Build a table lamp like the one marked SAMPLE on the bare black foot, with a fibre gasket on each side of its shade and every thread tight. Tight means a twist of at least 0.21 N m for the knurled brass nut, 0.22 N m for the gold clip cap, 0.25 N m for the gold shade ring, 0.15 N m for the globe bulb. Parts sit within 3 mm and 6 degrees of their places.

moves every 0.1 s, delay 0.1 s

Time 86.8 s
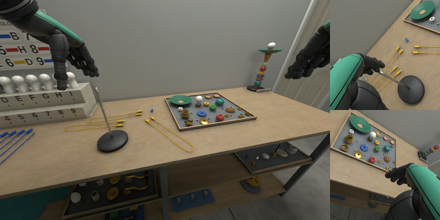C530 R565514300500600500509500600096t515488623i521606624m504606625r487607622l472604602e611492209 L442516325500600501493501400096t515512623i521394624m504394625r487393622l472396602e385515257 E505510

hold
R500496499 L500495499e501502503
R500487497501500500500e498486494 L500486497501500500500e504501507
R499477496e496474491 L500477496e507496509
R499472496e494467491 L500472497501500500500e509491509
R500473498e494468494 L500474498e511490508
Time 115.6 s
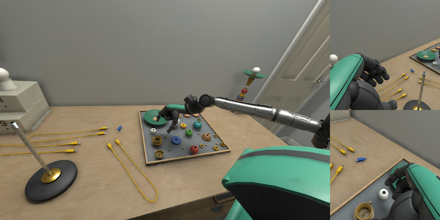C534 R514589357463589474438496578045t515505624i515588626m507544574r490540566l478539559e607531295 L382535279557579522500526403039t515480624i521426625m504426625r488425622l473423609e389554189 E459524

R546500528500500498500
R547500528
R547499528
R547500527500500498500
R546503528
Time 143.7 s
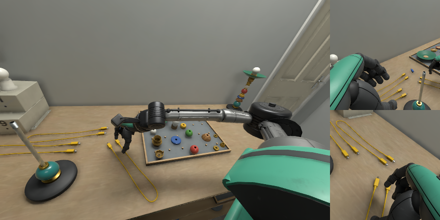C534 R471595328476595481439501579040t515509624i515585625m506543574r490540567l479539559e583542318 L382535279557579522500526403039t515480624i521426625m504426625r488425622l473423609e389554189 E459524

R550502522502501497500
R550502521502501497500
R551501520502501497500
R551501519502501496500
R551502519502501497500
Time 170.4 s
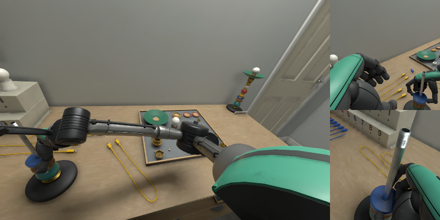C533 R420589300464589470435499576033t517514609i516578609m506545563r490543556l478542551e532570321 L382535279557579522500526403039t515480624i521426625m504426625r488425622l473423609e389554190 E459524

Rt500505502i499500505
Rt501498510i498510513m500499503r500500501
Rt499487515i498521514m500499507r500498504l501499502
R499499501t493478511i501523508m500498508r500496505l501499503
Rt497479504i502513502m500499507r500499505l501497506
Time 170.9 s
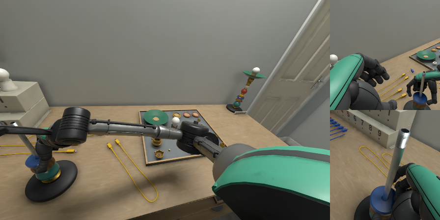C533 R420589301464589470436499576042t518510619i513590623m506544566r490542557l478541551e532569321 L382535279557579522500526403039t515480624i521426625m504426625r488425622l473423609e389554189 E459524

Rt501488499i502505499m500500505r500500503l500498506
Rt502496499i500502499m500501503r500499503
Rt500497499r500500502l500500503
Ri500504499r500500502
R501499500t500507501i500499500r500501502
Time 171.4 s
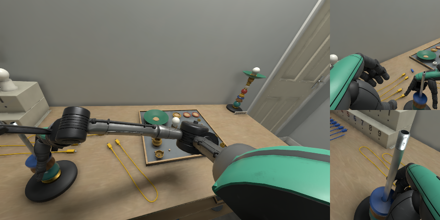C533 R420589300464589470435500576069t515488623i515602625m506544574r490540564l479539559e532569321 L382535279557579522500526403039t515480624i521426625m504426625r488425622l472423609e389554189 E459524

R510497508t500514502i500493501
R522494518t500517501i500489500
R533492525t500514500
R539493528t500512500i500497498
R542496530t500507500i500494499e550485504
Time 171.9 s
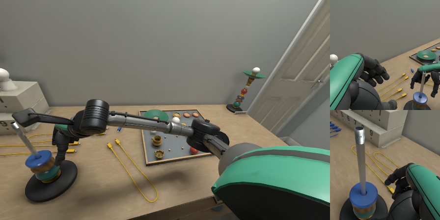C533 R432586310464588470436499577043t515509624i515590625m506544574r490541566l479539560e546567323 L382535279557579522500526403039t515480624i521426625m504426625r488425622l473423609e389554189 E459524

R543498529500499499500t500502500i500499500
R544499528t500505500i500495501m500500499r500500499l500500499
R544499528500499499500t500500501i500498500m500500499r500500501l501500500
R544499529t500501500i500496500m500500501
R544499529501499499500i500497500m500500501
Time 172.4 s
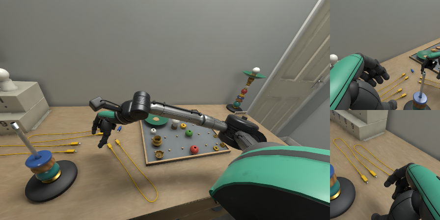C533 R456585326465589470435500576036t515513625i515584626m506544574r491541566l479539560e573556321 L382535279557579522500526403039t515480624i521426625m504426625r488425622l473423609e389554189 E459524

R544499528i500499500
R544499528500499499500t500505500i500494500m500500498r500500498l500500499
R544499529t500499500i500500499m500500499r499500500l499500500
R544499529500499499500t500504500i500496500r500500499l500500499
R544500528t500498500i500501500m500500501r500500501l500500501
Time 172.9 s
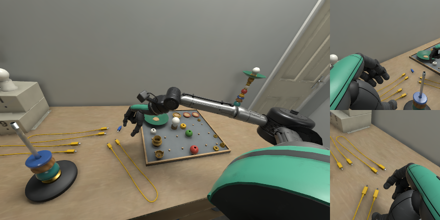C533 R480585341467590471434500575032t515515624i515581625m506544573r490540566l479539559e593539311 L382535279557579522500526403039t515480624i521426625m504426625r488425622l473423609e389554189 E459524

R543499528
R543499528500499499500i500501500
R544499529e511483485
R544499529501499500500e510489486
R543499528501499500500
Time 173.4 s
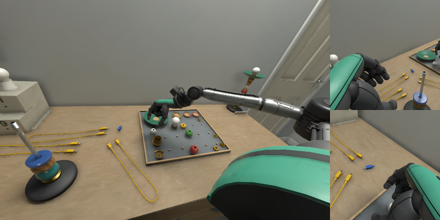C534 R504584357468590472433500575033t515514624i515580625m506544574r490541566l479539560e601527302 L382535279557579522500526403039t515480624i521426625m504426625r488425622l473423609e389554189 E459524

R543498528
R544499528500499499500
R543501529
R543504529501499499500
R542510528
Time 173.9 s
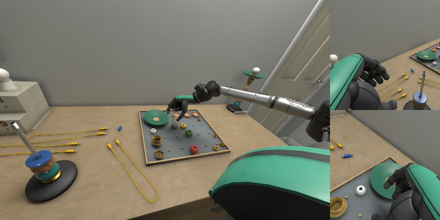C533 R527585372469591472433500574033t515514624i515580625m506544574r490541566l479539560e603526299 L382535279557579522500526403039t515480624i521426625m504426625r488425622l473423609e389554189 E459524

R540517527
R535527524500499500500
R530535520
R522535515
R514529509501500499500
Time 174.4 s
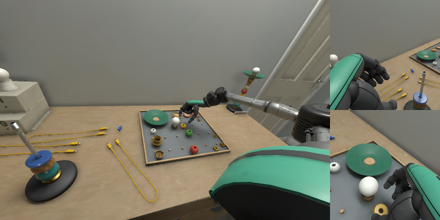C533 R544598383470591472432500573033t515514624i515580625m506544574r490541566l479539560e600531304 L382535279557579522500526403039t515480624i521426625m504426625r488425622l473423609e389554189 E459524

R506516504
R502506501
hold
hold
R497509497
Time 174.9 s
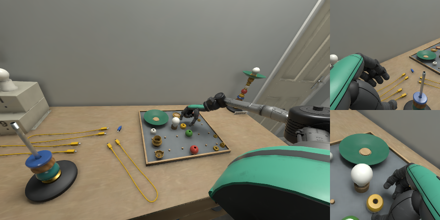C533 R547604385470591472432500573033t515514624i515580625m506544574r490541566l479539560e598535306 L382535279557579522500526403039t515480624i521426625m504426625r488425622l473423609e389554189 E459524

R495517495
R495519496
R498515498
R499509499
hold
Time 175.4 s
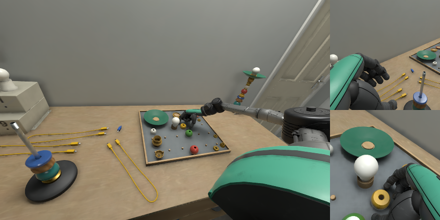C533 R545611384471592472432500573034t515513624i515580625m506544574r490541566l479539560e597536307 L382535279557579522500526403039t515480624i521426625m504426625r488425622l473423609e389554189 E459524

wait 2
Rt500503500i500497500
Rt500505500i500495500
Ri500495500
Rt500505500i500495500
Rt500504500i500495500
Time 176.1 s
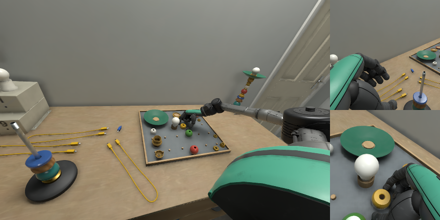C533 R545612384471592472432500573028t516516625i515576625m506544574r490541566l479539560e597536307 L382535279557579522500526403039t515480624i521426625m504426625r488425622l473423609e389554189 E459524

Rt500504500i500495500
Rt499505500i500495500
Rt499505500i500495500
Rt499505500i500494500
Rt499504499i500496499l500500499
Rt500509498i501491498m500500498r500500498l500500498
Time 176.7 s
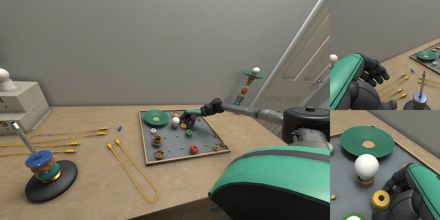C533 R545611384471592472432500573021t516520625i515569626m506544574r490541566l479539560e597536307 L382535279557579522500526403039t515480624i521426625m504426625r488425622l473423609e389554189 E459524

Rt500513497i501488497m500500497r500500497l501500497
Rt500509498i501493498m500500497
Rt500506499i501495499m500500497r500500497l501501497
Rm500500497r500500497
Rm500500497l500500498
Ri500494499m500500497r500500497l500500498
hold
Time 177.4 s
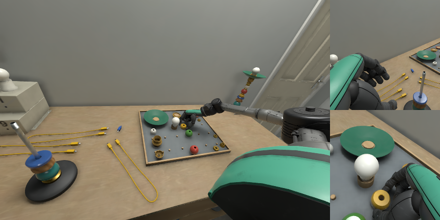C533 R545612384471592473432500573020t516521624i516570626m506544568r490540561l479539555e597536307 L382535279557579522500526403039t515480624i521426625m504426625r488425622l473423609e389554189 E459524

Rm500500497r499501498
Rl500501499
hold
hold
R500498500
R500487500
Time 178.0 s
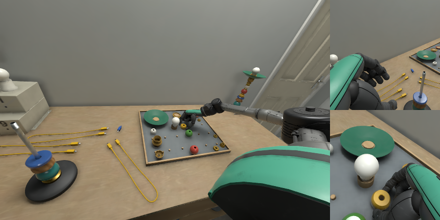C533 R545612384471592472432500573020t516521624i515569625m506544565r490541559l478541553e597536307 L382535279557579522500526403039t515480624i521426625m504426625r488425622l473423609e389554189 E459524

R499473499
R497459497
R494450495
R493446494t500507499i501493498m500501500r500501499
R492447493t500508499i502491498m500501499l500501499
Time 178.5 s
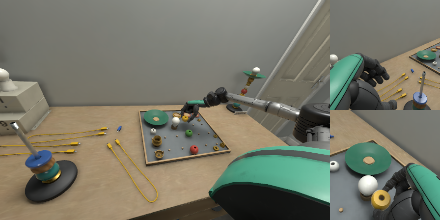C533 R543590382470592473432500573020t516521624i515569625m506544565r490541559l478541553e601529302 L382535279557579522500526403039t515480624i521426625m504426625r488425622l473423609e389554189 E459524

R490448492t500510498i502490497r500501498
R487449490t500512498i501489498m500500499r500501498l500501498
R481452486t501513497i501488497m500500499
R474458481t501515497i501487497
R467467477500500499500t502514497
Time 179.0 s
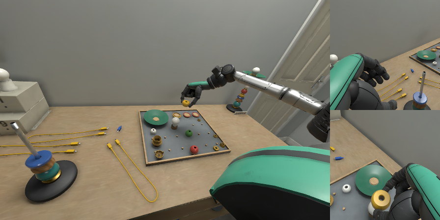C533 R533564376470591473432499573020t515522624i515569625m506545563r490543556l478542551e604524298 L382535279557579522500526403039t515480624i521426625m504426625r488425622l473423609e389554189 E459524

R461476474m500500499
R458485471499501500500e499502502
R457491470e498504504
R456493470
R456495470500501500500
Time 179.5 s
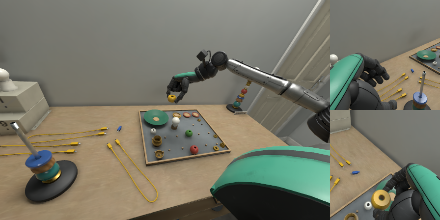C533 R513556362470591473433500574020t516522624i515569625m506545563r490543556l478542551e603524298 L382535279557579522500526403039t515480624i521426625m504426625r488425622l473423609e389554189 E459524

R455495470
R456494470
R456495470
R456495470500501501500
R456494471
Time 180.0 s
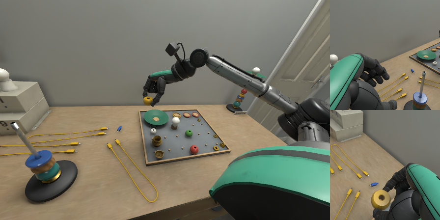C533 R489554346470591473433500574020t516522624i515569625m506545563r490543556l478542551e597532308 L382535279557579522500526403039t515480624i521426625m504426625r488425622l473423609e389554189 E459524

R456494471501501500500
R455494470
R455494469
R455494470
R455495470500501501500
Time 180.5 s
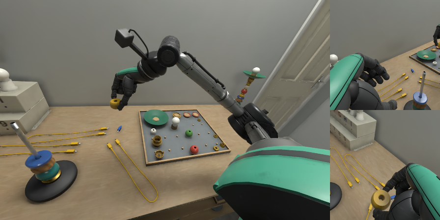C533 R465551330470592473434500575020t516522624i515569625m506545563r490543556l478542551e573548323 L382535279557579521500526403039t515480624i521426625m504426625r488425622l473423609e389554189 E459524

R456495470t500509498i502491498r500501499
R456495470t499505499i501494499
R456494470m500500501r500500501l501500501e446495505
R455494470500501500500m500500502l501499501e447492501
R455495469t501508499i502493499
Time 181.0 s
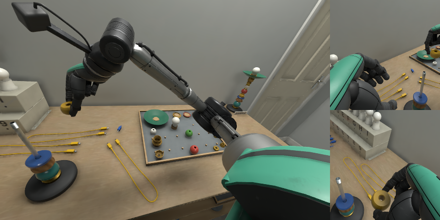C534 R441548314469591473435500576021t515521624i515569625m506545563r490543556l478542551e544550328 L382535279557579521500526403039t515480624i521426625m504426625r488425622l473423609e389554189 E459524

R457495470t501509499i501491498m500500501
R464496475t501511498i501490497m500500499r500500499l500501499
R473496481t501512498i501488497
R486498490t501514497i502487497
R496499497t501512498i502489498
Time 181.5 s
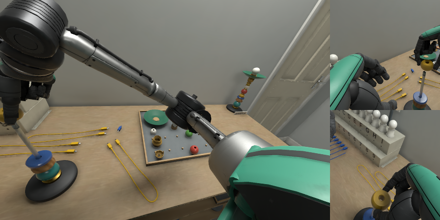C533 R421547301469592474435500576020t515522624i515569625m506545563r490543556l478542551e519546325 L382535279557579522500526403039t515480624i521426625m504426625r488425622l473423609e389554189 E459524

Rt501507499i501493499
Rt501506499i501494499l500500501
R500500500500501500500m500500501r500500501l500499501
R500502500t501506499
R501504501l501499501
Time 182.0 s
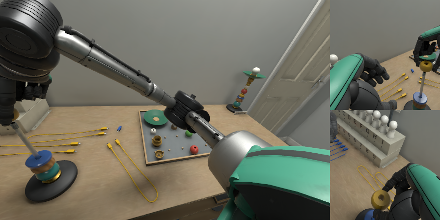C533 R421547301469591474436500577021t515521624i515569625m506545564r490543557l478541552e519546325 L382535279557579522500526403039t515480624i521426625m504426625r488425622l473423609e389554189 E459524

R501505501
R500505501
R500505501
R500505501
R501505501
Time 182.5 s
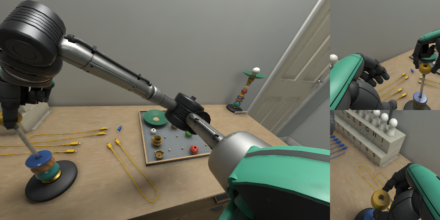C533 R421550302469591474436500577021t515521624i515569625m506545564r490543557l479541552e520548325 L382535279557579522500526403039t515480624i521426625m504426625r488425622l472423609e389554189 E459524

R501505500
R500506500
R500506500
R500505500
R500505500
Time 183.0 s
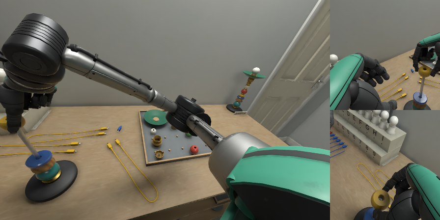C533 R421553302469591474436500577021t516521624i515569625m506545564r490543557l479541552e521550325 L382535279557579522500526403039t515480624i521426625m504426625r488425622l473423609e389554189 E459524

hold
R501501500
hold
hold
R500513500
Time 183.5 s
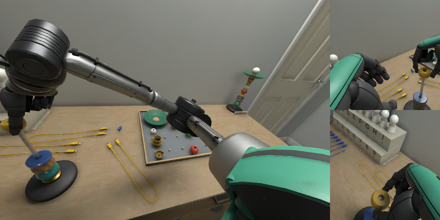C533 R421554302469591474436500577021t516521624i515569625m506545564r490543557l479541552e521550325 L382535279557579522500526403039t515480624i521426625m504426625r488425622l473423609e389554189 E459524

R500527501e509511500
R500537501e512515500
R500539501
R500541501
R500539500t500508499m500500501
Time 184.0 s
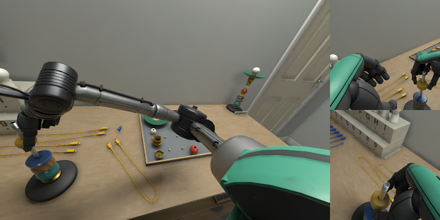C533 R421573302469591474435500576021t516520624i515568625m506545564r490543557l479541552e527559324 L382535279557579522500526403039t515480624i521426625m504426625r488425622l472423609e389554189 E459524

R500530500t500507499i500495499
R500520501
R500509500
R500503500
Rt500509499i501494499
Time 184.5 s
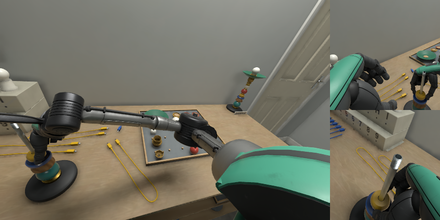C533 R421582302469592474435500576021t516520624i515568625m506545565r490543557l479541552e529563323 L382535279557579522500526403039t515480624i521426625m504426625r488425622l473423609e389554189 E459524

Rt500507499i501495499
Ri501496499
Rt500503500i500502501
Rt500493501i499515502m500499503r500499502
Rt500480501i500525501m500499505l500500502
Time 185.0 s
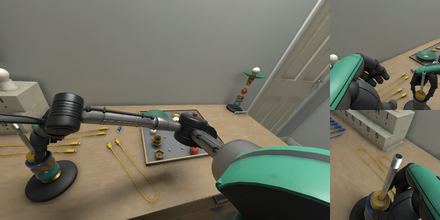C533 R421582302469592474436500576025t516519625i515573627m506544566r490542558l479541552e529563323 L382535279557579522500526403039t515480624i521426625m504426625r488425622l472423609e389554189 E459524

Rt500473499i500532497m500499508r500498506l500499503
Rm500500506r500500505l500499503
Rt500487498i501512497m500500504r500500504l501498504
Rt499492498i500504499r500500502
Rr500500502
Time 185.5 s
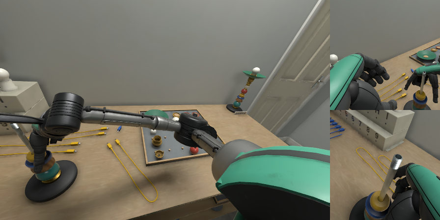C533 R421582302469592474436500576069t515490624i515605624m506543574r490541564l479539558e529563323 L382535279557579522500526403039t515480624i521426625m504426625r488425622l473423609e389554189 E459524

Rt500498499r500499502l500500502
R501499501t500506501i500492502
R511496509t500512502i500486502
R523493518500501500500t500515500i500484497e526493507
R534495526500503500500t500513495i500488493e538492508
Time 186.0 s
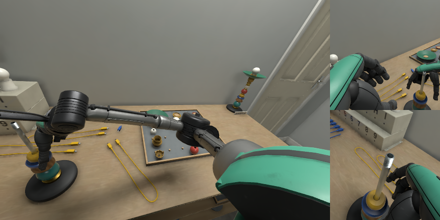C533 R426581306469592474436500577053t515499624i515591625m506543574r490540566l479539559e535562324 L382535279557579522500526403039t515480624i521426625m504426625r488425622l472423609e389554189 E459524

R541497530500505499500t500511490i500489486e544493505
R544502530500508498500t501512484i501489486e546493502
R545504530501510498500t501510487i502489490
R545507529501510498500t501512492i501492496
R545507529501510498500t499502499i500499499
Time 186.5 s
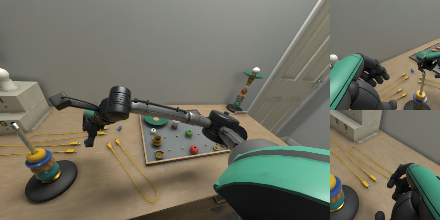C533 R449582322467592480448500585026t516518607i517573608m506543574r490540566l479539559e559558325 L382535279557579522500526403039t515480624i521426625m504426625r488425622l473423609e389554189 E459524

R545506529500510498500t500501499i500498500
R545506529500510498500t500503499
R545506529500510499500t500502498i500497499r500500499
R545506529501511499500t500500499i500499500r499500500
R545506529501511499500t500499500i500498500
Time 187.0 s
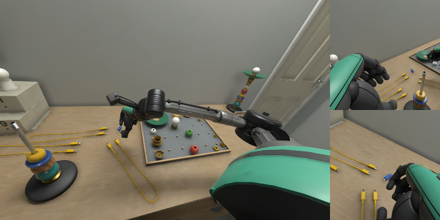C533 R470585336466593486463500593021t516521606i517571607m506543574r490540566l479539559e579551319 L382535279557579522500526403039t515480624i521426625m504426625r488425622l473423609e389554189 E459524

R545507529500510499500t501503500i501496499m500500499r500500499l500501499
R545506529500510499500t501502500i500501500m500501500r501500500l500501500
R545506529500511499500i500502500
R545506529500511500500m500500501r500500501l500500501
R545506530501510500500e516477479
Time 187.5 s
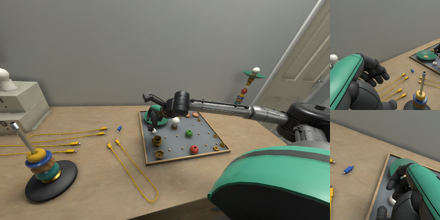C533 R495589352465594494482500598020t517523606i517571607m506544574r491540566l479540559e596535308 L382535279557579522500526403039t515480624i521426625m504426625r488425622l473423609e389554189 E459524

R545507529501510500500
R545506529500511500500
R545507529500511500500
R545507530500510500500
R545506529500510501500
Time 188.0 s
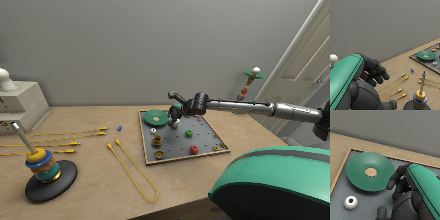C533 R519592368464593501501499600020t517522606i517571607m506544575r490540566l478539560e604524298 L382535279557579522500526403039t515480624i521426625m504426625r488425622l472423609e389554189 E459524

R545506529500511501500
R545507529501511501500
R544507529501511501500
R544507529500511501500
R545507530500510501500
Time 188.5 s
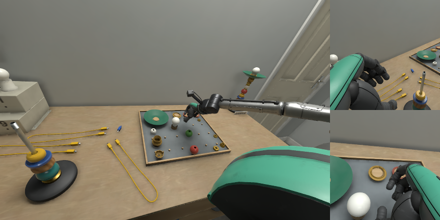C533 R546596386463593509523499597020t517522606i517571607m506544575r490540566l478539560e605519294 L382535279557579522500526403039t515480624i521426625m504426625r488425622l472423609e389554189 E459524

R545508529500510502500
R544510529501510502500
R543515528501510501500
R541519527500510501500
R534519523500509501500
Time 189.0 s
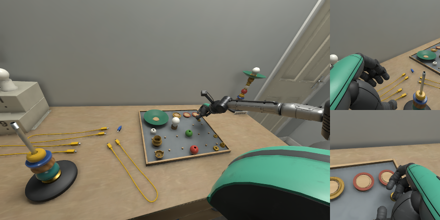C533 R569603401463591516540500592020t517522606i517571607m506544575r490540566l478539560e603523298 L382535279557579522500526403039t515480624i521426625m504426625r488425622l473423609e389554189 E459524

R525518517500506500500
R514511509
R505503503501502499500
hold
R499500499500500500500
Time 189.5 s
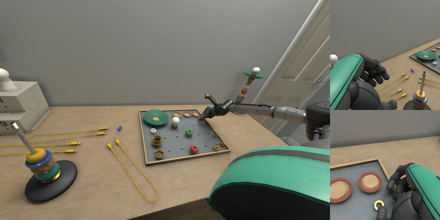C533 R576607406464591519545499589020t517522606i517571607m506544575r490540566l478539560e602527301 L382535279557579522500526403039t515480624i521426625m504426625r488425622l473423609e389554189 E459524

hold
R500500500
hold
R500500500
R498508500
R495517499
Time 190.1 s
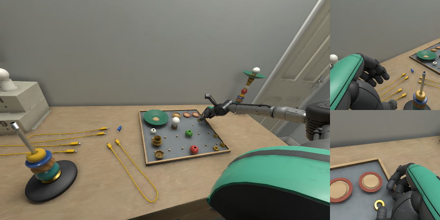C533 R576608406464591519545500589020t517522606i517571607m506544575r490540566l478539560e602528302 L382535279557579522500526403039t515480624i521426625m504426625r488425622l473423609e389554189 E459524

R496519500
R498515500
R499509500
hold
R500504499
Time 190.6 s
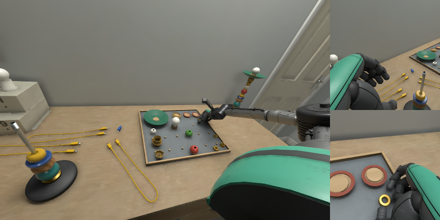C533 R575614406464591519545499589020t517522606i517571607m506544575r490540566l478539560e601531304 L382535279557579522500526403039t515480624i521426625m504426625r488425622l473423609e389554190 E459524

hold
hold
R500503499498501498500
R499502500496500494500
R499500500494500490500
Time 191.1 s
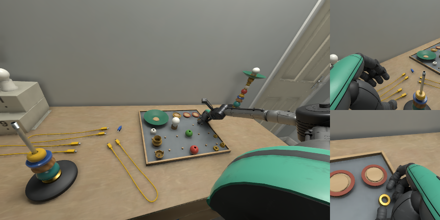C533 R575614406466592518545499589020t517522606i517571607m506544575r490540566l478539560e600531304 L382535279557579522500526403039t515480624i521426625m504426625r488425622l473423609e389554190 E459524

R499497500494500488500
R499496500495500490500
R499497500496500492500
R500498500497500495500
hold
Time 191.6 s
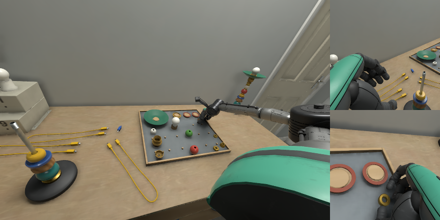C533 R575614406484598509545499589020t517522606i517571607m506544575r490540566l478539560e599534306 L382535279557579522500526403039t515480624i521426625m504426625r488425622l473423609e389554189 E459524

hold
hold
R500502500
R500504500
R500506500
R500504500
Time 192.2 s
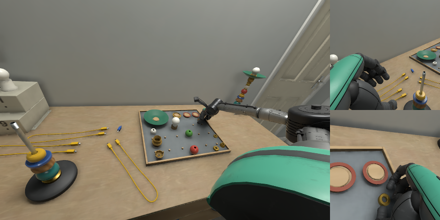C533 R575615406485598508545500589020t517522606i517571607m506544575r490540566l478539560e598534306 L382535279557579522500526403039t515480624i521426625m504426625r488425622l472423609e389554189 E459524

hold
R500500500
hold
Rt499500501
Ri499500501
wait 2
R501501499t501505500i501495500
R501502498
Ri501495500
